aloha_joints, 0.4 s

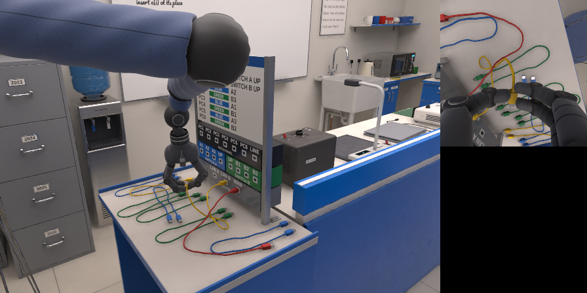R joints 81 41 -104 112 -68 -18 9, 676 -166 951, 10 7 -99, -85 53 -5, 6, tips 0 -17 159, 15 10 161, -15 14 160. Torso joints 906. Base. Camera 182 -1051 1464, 55 76 -34, 80 -59 -2
[1.409, 0.721, -1.810, 1.952, -1.183, -0.316, 0.165, 0.04, 0.000, -0.017, 0.159, 0.015, 0.010, 0.161, -0.015, 0.014, 0.160, 0.906, 0.000, 0.000, 0.000]

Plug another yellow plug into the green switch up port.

[1.389, 0.708, -1.757, 1.914, -1.172, -0.378, 0.639, 0.00, 0.000, 0.003, 0.146, 0.015, -0.007, 0.151, -0.015, -0.002, 0.151, 0.905, 0.000, 0.000, 0.000]
